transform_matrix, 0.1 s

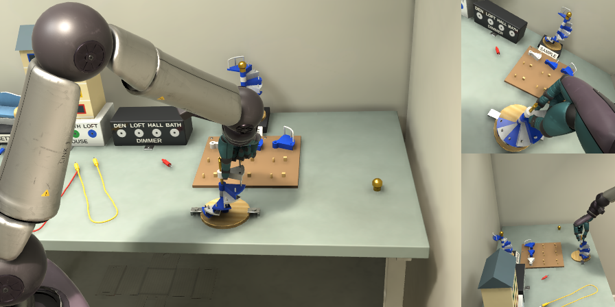R 538 107 911, -14 18 -97, 71 70 2, 0, tips 15 37 124, 16 57 126, 7 43 68, -10 41 60, -21 41 54. Base. Camera -50 -759 1549, 50 71 -50, 79 -61 -8
matrix: -0.685 0.715 -0.143 0.538 0.693 0.699 0.175 0.107 0.225 0.021 -0.974 0.911; gripper: 0.000; thumb: 0.015 0.037 0.124; index: 0.016 0.057 0.126; middle: 0.007 0.043 0.068; ring: -0.010 0.041 0.060; little: -0.021 0.041 0.054
base: 0.000 0.000 0.000

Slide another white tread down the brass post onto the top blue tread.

matrix: -0.575 0.810 -0.116 0.537 0.787 0.586 0.194 0.105 0.225 0.020 -0.974 0.911; thumb: 0.015 0.042 0.123; index: 0.017 0.053 0.125; ring: -0.010 0.041 0.059; little: -0.020 0.040 0.054
